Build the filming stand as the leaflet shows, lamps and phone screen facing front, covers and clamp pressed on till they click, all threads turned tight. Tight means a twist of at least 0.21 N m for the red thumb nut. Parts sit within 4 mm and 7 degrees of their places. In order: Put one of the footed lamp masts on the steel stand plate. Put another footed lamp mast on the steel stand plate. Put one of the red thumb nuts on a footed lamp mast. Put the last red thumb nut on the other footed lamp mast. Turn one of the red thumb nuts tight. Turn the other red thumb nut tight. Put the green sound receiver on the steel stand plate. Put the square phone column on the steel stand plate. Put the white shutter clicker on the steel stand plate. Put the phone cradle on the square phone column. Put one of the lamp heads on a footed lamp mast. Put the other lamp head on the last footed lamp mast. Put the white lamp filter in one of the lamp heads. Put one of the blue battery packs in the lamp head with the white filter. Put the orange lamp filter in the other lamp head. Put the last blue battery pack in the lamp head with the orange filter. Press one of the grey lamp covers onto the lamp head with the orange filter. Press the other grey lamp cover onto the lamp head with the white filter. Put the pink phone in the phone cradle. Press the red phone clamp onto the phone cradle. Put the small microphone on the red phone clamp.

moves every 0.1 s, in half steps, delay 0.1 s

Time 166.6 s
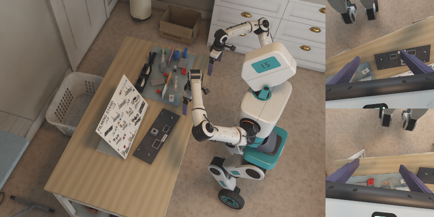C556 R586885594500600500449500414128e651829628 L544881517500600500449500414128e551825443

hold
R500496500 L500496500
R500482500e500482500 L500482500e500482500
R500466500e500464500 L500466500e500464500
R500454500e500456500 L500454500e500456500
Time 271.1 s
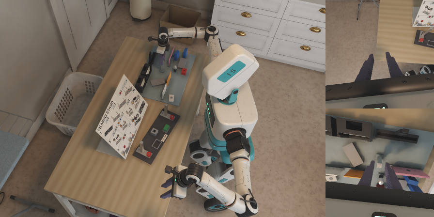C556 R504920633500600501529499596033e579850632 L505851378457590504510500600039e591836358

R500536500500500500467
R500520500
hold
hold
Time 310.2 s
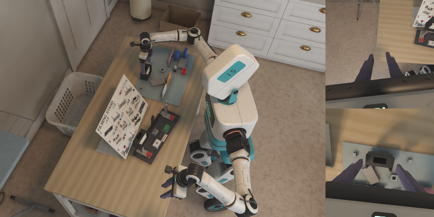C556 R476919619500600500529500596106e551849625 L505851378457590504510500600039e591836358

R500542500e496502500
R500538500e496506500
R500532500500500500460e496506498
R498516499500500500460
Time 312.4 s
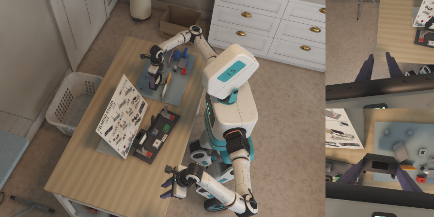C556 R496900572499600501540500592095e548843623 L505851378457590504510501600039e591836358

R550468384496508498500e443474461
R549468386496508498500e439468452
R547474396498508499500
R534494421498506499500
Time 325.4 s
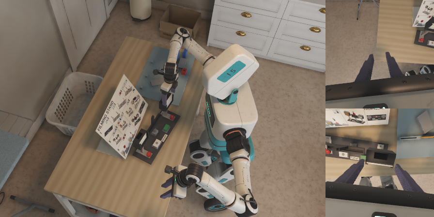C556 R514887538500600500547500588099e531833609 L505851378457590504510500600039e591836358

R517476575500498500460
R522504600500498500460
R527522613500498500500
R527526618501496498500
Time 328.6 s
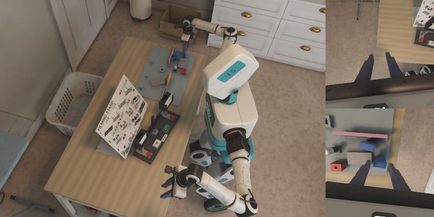C556 R547926670500600500536500593058e609849628 L505851378457590504510500600039e591836358

R498504499500500500460
hold
R500500500500500500460
R500500500500500500490
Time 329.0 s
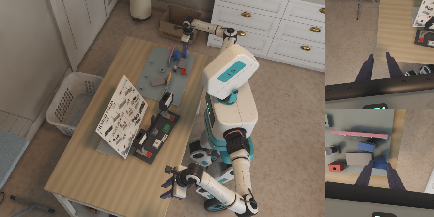C556 R546926670500600501536500593042e609850628 L505851378457590504510500600039e591836358

R500496500500500500490
R500474500500500500490
R496448494
R479436465
R464438433498502499500
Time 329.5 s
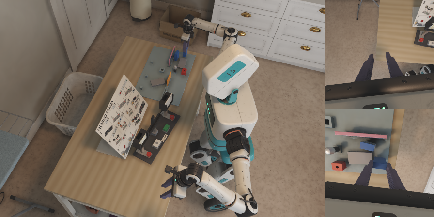C556 R546919668500600501536499593042e609848628 L505851378457590504510501600039e591836358

R451448414498504499500e489500504
R443456403e479504506
R440460399500502500500e469504509
R443460398498504499500
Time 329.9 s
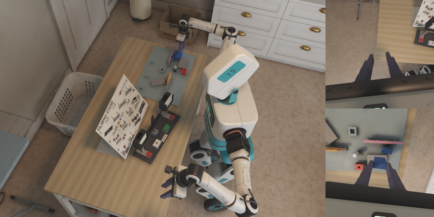C556 R534908649500600501538499592042e605848629 L505851378457590504510501600039e591836358

R446460397497504501500
R448460397
R452458394498502499500
R455458391498504499500
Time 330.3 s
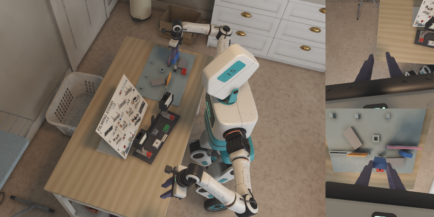C556 R522899627500600501540499592042e593847632 L505851378457590504510501600039e591836358

R463460390
R468460388497502501500
R472458388497504501500
R478458387
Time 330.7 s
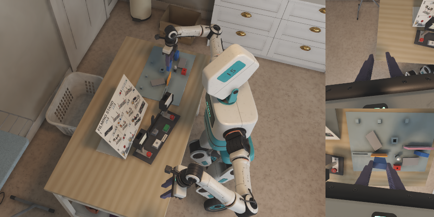C556 R513889602500600500542500591042e575847632 L505851378457590504510501600039e591836358

R485460386500502500500
R489460386500504500500e403486470
R492460385498504499500e402480463
R497458385e403472452
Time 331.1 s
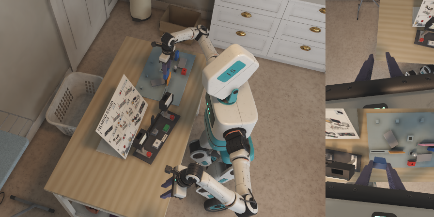C556 R510880577499600501545500589042e553844626 L505851378457590504510501600039e591836358

R499460384498502499500e413454446
R499462384498504499500e428434442
R497472387e445422440
R498486399497504501500e457436443
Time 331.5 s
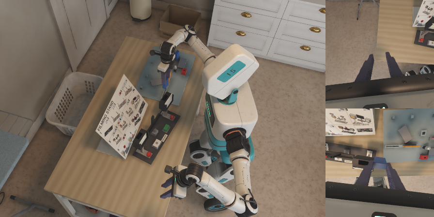C556 R509872551500600501546499589042e536830613 L505851378457590504510501600039e591836358

R499514435e473472464
R498536472
R498530495
hold
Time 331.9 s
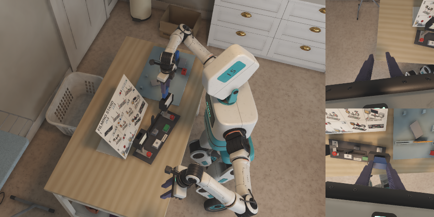C556 R508876539500600500547500588042e532828608 L505851378457590504510501600039e591836358

hold
hold
hold
R498500499
R497502496503500499500
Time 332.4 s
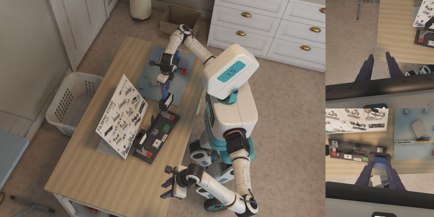C556 R508876540500600500548501588042e532828608 L505851378457590504510500600039e591836358

R499506497
R500510500
R500512500
R500510500
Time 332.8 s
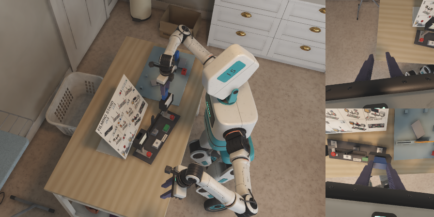C556 R508878539500600501548499588042e531828608 L505851378457590504510500600039e591836358

R500510500
R500510500
R500510500
R500512500
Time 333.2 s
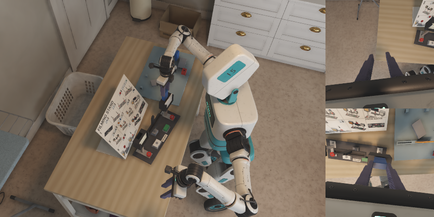C556 R508880539500600501548499588042e531829608 L505851378457590504510500600039e591836358

R500512500
R500510500
R500510500
R500510500
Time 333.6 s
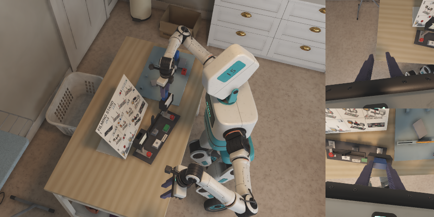C556 R508883539500600501548499588042e531831609 L505851378457590504510500600039e591836358

R500510500
R500510500
R500512500
R500512500
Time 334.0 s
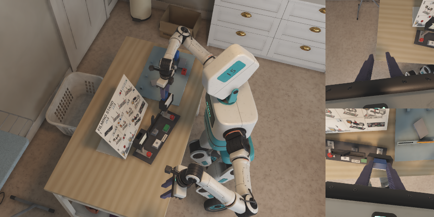C556 R508885539500600501548499588042e531832609 L505851378457590504510500600039e591836358

R500510500
R500510500
R500510500
R500510500
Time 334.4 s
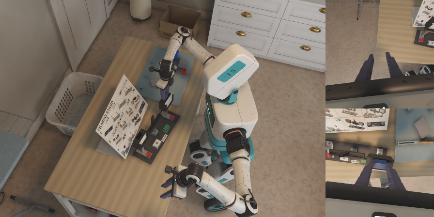C556 R508888539500600501548499588042e531833609 L505851378457590504510500600039e591836358

R500510500
R502512501
R502512501
R500510500
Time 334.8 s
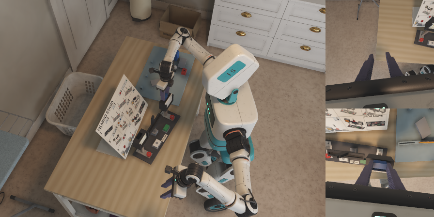C556 R508891539500600501548499588042e531834610 L505851378457590504510500600039e591836358

R498510499
R500510500
R500510500
R500506500
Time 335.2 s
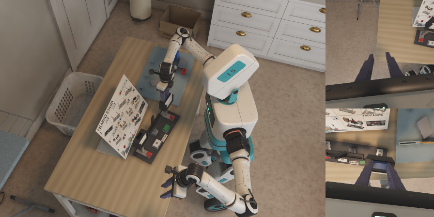C556 R508893539500600501548499588042e531835610 L505851378457590504510500600039e591836358

hold
hold
R500500500
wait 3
R500500500500500500513
hold
hold
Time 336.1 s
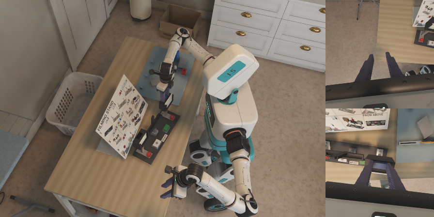C556 R508893539500600501548499588042e531835610 L505851378457590504510500600039e591836358

hold
R500496500
R500476500
R500460509
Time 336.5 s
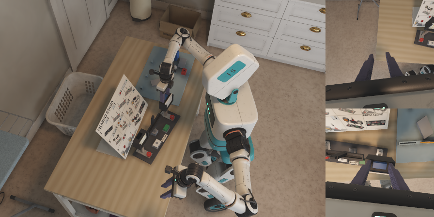C556 R508892539500600501548499588055e531834609 L505851378457590504510500600039e591836358

R503460535500498500500
R508474566500494500500
R509504596500492500500
R511528614500490500500
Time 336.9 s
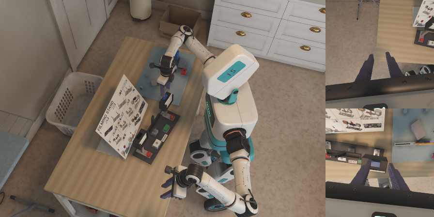C556 R509885549500600500545500589055e541836618 L505851378457590504510500599039e591836358

R512540620500490500500
R511540619500490500540
R511540619503490499540
R510540621503490499540
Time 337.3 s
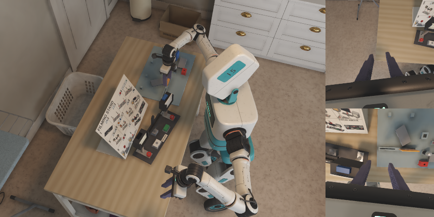C556 R512894576500600499538501592055e565846630 L505851378457590504510500599039e591836358

R511542619502488501540
R511550613502490501523
R508568593502492501500e567518504
R505584567500494500500e545516500 Le498504499
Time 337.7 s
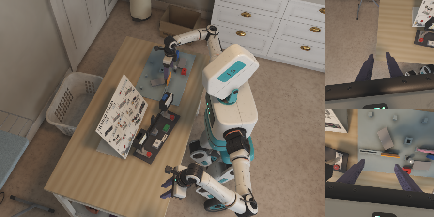C556 R515904601500600500531500595095e584850632 L505851378457590504510500599039e591836358

R502576537
R498556513
R500530500502500501500
R498508499
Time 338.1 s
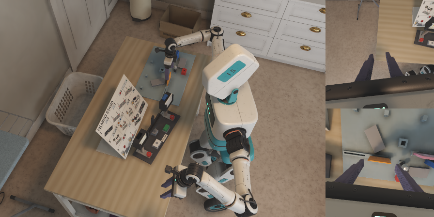C556 R516919608500600499529501596099e587851632 L505851378457590504510500600039e591836358

hold
hold
R501514498
R501528498
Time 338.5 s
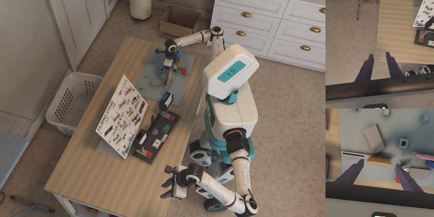C556 R516920608500600500529500596099e587851632 L505851378457590504510500600039e591836358

R501532498502500501500
R498526499502500501460
R501516498500500500460
R500506500500500500460
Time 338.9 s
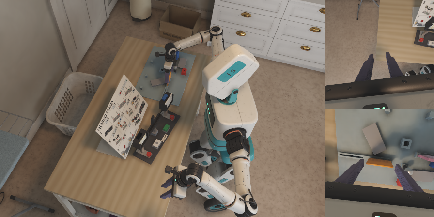C556 R516926607500600500529500596099e586850632 L505851378457590504510500600039e591836358

hold
hold
R500498500500500500490
R500494500500500500490
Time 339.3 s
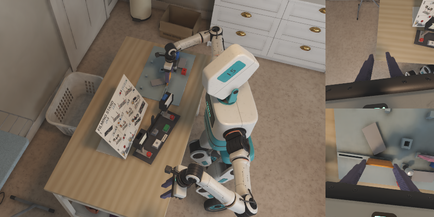C556 R516926607500600500529500596086e586850632 L505851378457590504510500600039e591836358

R500478500500500500490
R500458496
R494444472500502500500
R486438446
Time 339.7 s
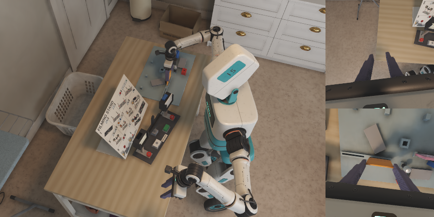C556 R515918605499600500530500596086e586850632 L505851378457590504510501600039e591836358

R479434421500502500500
R474432403498504499500
R473432396498504499500
R474432394498504499500
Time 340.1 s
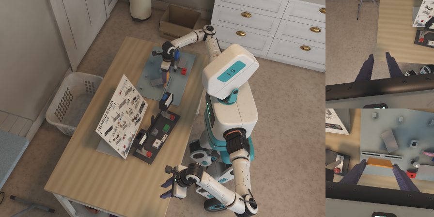C556 R510903585499600500532500595086e569847631 L505851378457590504510501600039e591836358

R474432394498504499500e399462466
R472432395500504500500
R472434393500504500500
R473440391498504499500
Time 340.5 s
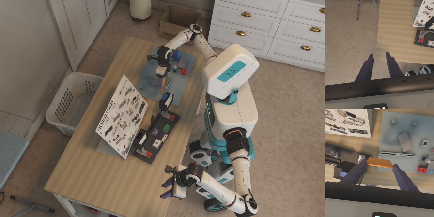C556 R503888562500600501535499594086e545838621 L505851378457590504510501600039e591836358

R472446388498504499500
R472452386497504501500e423450417
R469460382499504502500
R470466380499506502500
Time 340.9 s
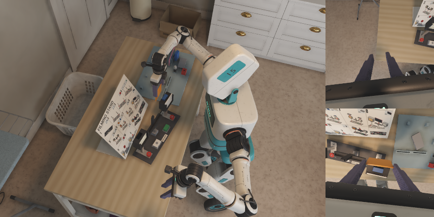C556 R496877537500600501538499592086e526828603 L505851378457590504510501600039e591836358

R469474378
R467480377497504501500
R467488377497506501500
R468496375
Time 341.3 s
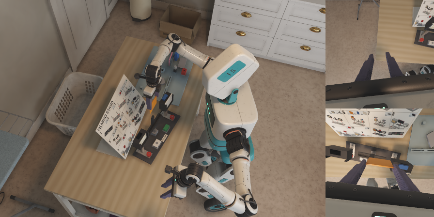C556 R489872510501600500542499591086e514822578 L505851378457590504510501600039e591836358

R468500375499504502500
R467500377499506502500
R467500381498504504500
R468504388498504504500
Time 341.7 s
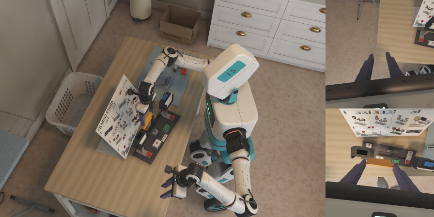C556 R482872482501600501545499589086e511821549 L505851378457590504510501600039e591836358

R477516420
R484526454
R488520483
hold
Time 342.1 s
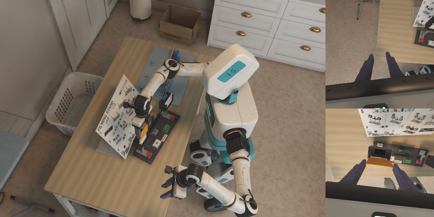C556 R478876470500600500546500589086e513823535 L505851378457590504510501600039e591836358

R500500500
hold
hold
R499500502500502500500
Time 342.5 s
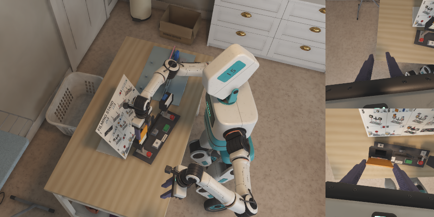C556 R478876470500600500546500589086e513823535 L505851378457590504510500600039e591836358

R500502500
R500508500
R500512500
R500512500
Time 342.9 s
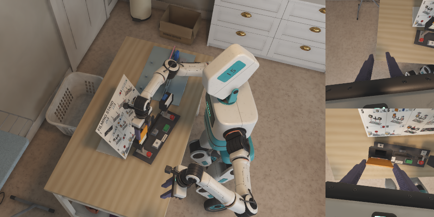C556 R478877470500600500547500588086e512824536 L505851378457590504510500600039e591836358

R500510500
R500510500
R500512500
R500512500
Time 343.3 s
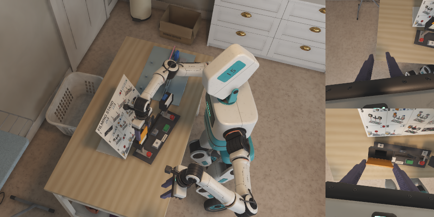C556 R478880470500600500547500588086e512825536 L505851378457590504510500600039e591836358

R500510500
R500510500
R500512500
R500512500
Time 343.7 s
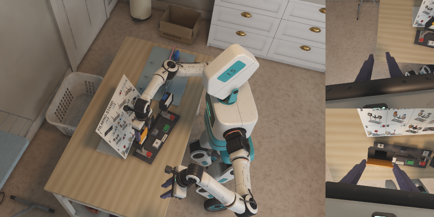C556 R478882470500600500547500588086e511826537 L505851378457590504510500600039e591836358

R500510500
R500510500
R500512500
R500512500
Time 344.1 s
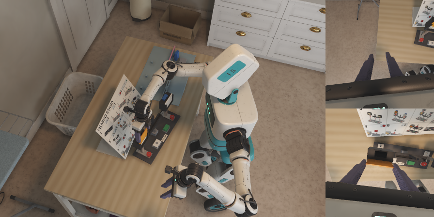C556 R478885470500600500547500588086e511827537 L505851378457590504510500600039e591836358

R500510500
R500510500
R500510500
R500512500
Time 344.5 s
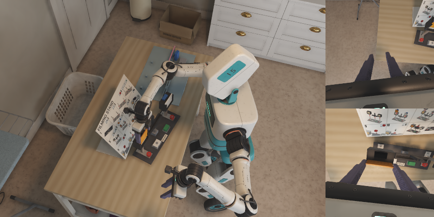C556 R478887470500600500547500588086e511828537 L505851378457590504510500600039e591836358

R500512500
R500512500
R500510500
R500510500
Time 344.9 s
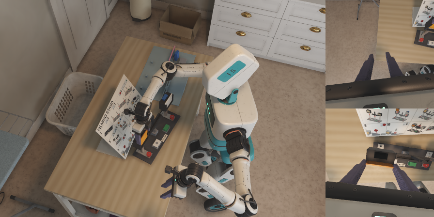C556 R478890470500600500547500588086e510830538 L505851378457590504510500600039e591836358

R500510500
R500512500
R500512500
R500510500
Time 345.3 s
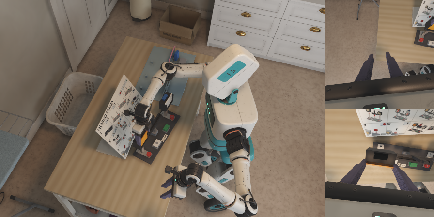C556 R478893470500600500547500588086e510831538 L505851378457590504510500600039e591836358

R500508500
hold
hold
R500500500
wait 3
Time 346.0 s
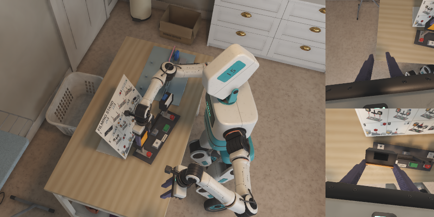C556 R478893470500600500547500588086e510831538 L505851378457590504510500600039e591836358

hold
R500500500500500500513
hold
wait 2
R500490500
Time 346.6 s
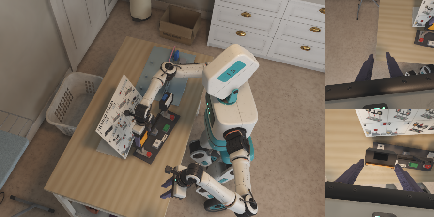C556 R478893470500600500547500588099e510831538 L505851378457590504510500600039e591836358

R500470500
R501444507
R506420521
R512428548500500500460
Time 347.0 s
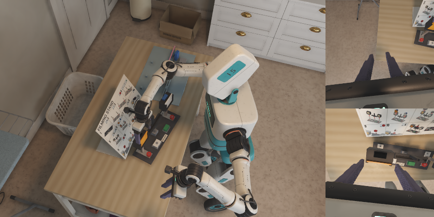C556 R479882472500600500547500588099e511825539 L505851378457590504510500600039e591836358

R521470588500500500460
R527508618500500500460
R531522627
R534524626502500496462
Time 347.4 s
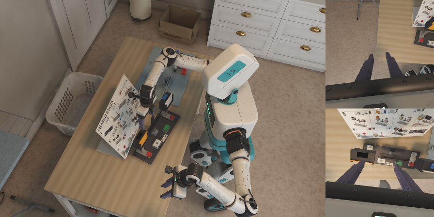C556 R485880495498600499547502588073e511824565 L505851379457590504510500599039e591836358

R533524623
R532524625
R532526625501498498500
R532526625
